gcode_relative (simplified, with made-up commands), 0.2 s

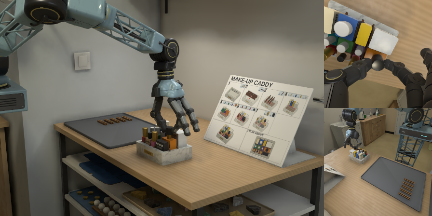R 610 -388 126, 3 -8 -100, 42 -90 9, 19, tips 0 -22 174, 30 95 176, 0 20 178, -30 95 177. Camera -156 -1680 544, 48 85 -22, 87 -50 -1

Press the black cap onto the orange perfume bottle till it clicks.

G91 G1 X-0.4 Y0.6 Z1.2 A0.0 B0.0 C0.0 S4.4
